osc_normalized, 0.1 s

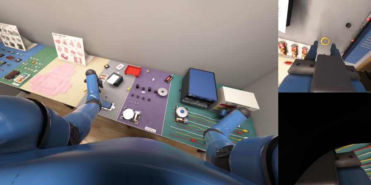R 442 -651 15, 19 -9 -98, -41 -91 0, 14. L 565 470 39, 0 0 -100, -100 5 0, 46. Base. Camera 98 10 821, 52 7 -85, 14 -99 0

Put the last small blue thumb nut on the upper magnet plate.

[-0.026, 0.014, 0.005, 0.000, 0.000, 0.000, 0.84, 0.000, 0.000, 0.000, 0.000, 0.000, 0.000, 0.03, 0.000, 0.000, 0.000]
